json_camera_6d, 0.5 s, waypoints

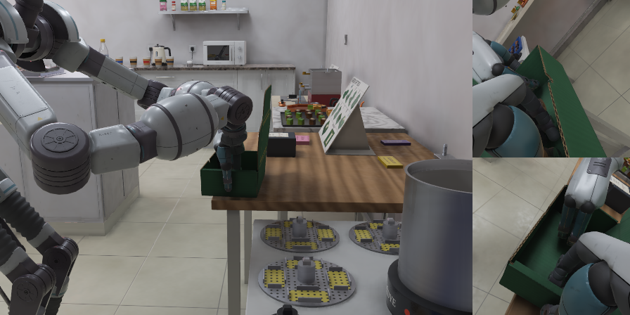R -20 77 1347, -2 100 8, 15 -8 99, 11, tips 21 43 151, 30 74 153, 6 75 152. L -13 47 1509, 29 94 18, 7 -20 98, 10, tips 20 -42 152, 29 -71 153, 6 -75 154. Base. Camera 492, -1 -97 -25
{"right": {"position": [-0.020, 0.077, 1.347], "rotation": [-0.989, -0.033, 0.143, 0.145, -0.081, 0.986], "gripper": 0.011, "thumb": [0.021, 0.043, 0.151], "index": [0.030, 0.074, 0.153], "middle": [0.006, 0.075, 0.152]}, "left": {"position": [-0.013, 0.047, 1.509], "rotation": [-0.955, 0.271, 0.124, 0.069, -0.205, 0.976], "gripper": 0.010, "thumb": [0.020, -0.042, 0.152], "index": [0.029, -0.071, 0.153], "middle": [0.006, -0.075, 0.154]}, "base": [0.000, 0.000, 0.000]}

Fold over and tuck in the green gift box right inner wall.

{"right": {"position": [-0.018, 0.077, 1.349], "rotation": [-0.989, -0.034, 0.143, 0.145, -0.089, 0.985], "gripper": 0.000, "thumb": [0.021, 0.050, 0.149], "index": [0.030, 0.068, 0.151], "middle": [0.006, 0.070, 0.151]}, "left": {"position": [-0.011, 0.063, 1.515], "rotation": [-0.958, 0.259, 0.125, 0.070, -0.212, 0.975], "gripper": 0.010, "thumb": [0.022, -0.044, 0.152], "index": [0.030, -0.074, 0.154], "middle": [0.006, -0.074, 0.154]}, "base": [0.000, 0.000, 0.000]}
